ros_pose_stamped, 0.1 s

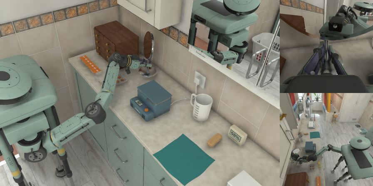R 112 815 963, 16 90 -41, 98 -18 0, 11. Camera 1259 -57 1965, -62 43 -65, 57 82 0
pose: {position: {x: 0.1116, y: 0.8151, z: 0.9630}, orientation: {x: -0.643, y: -0.537, z: -0.418, w: 0.350}}
gripper: {position: 0.0106}

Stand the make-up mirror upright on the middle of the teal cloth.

pose: {position: {x: 0.1280, y: 0.7676, z: 0.9968}, orientation: {x: -0.643, y: -0.537, z: -0.419, w: 0.351}}
gripper: {position: 0.0000}
